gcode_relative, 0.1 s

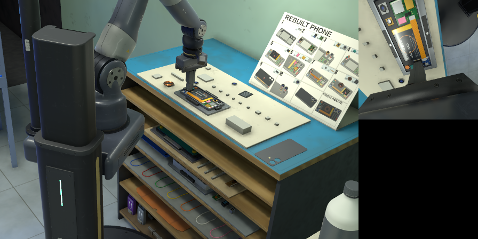R 413 -181 41, 0 0 -100, -82 57 0, 0. Base. Camera -1205 -588 879, 83 23 -51, 29 -95 6

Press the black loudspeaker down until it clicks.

G4 P0
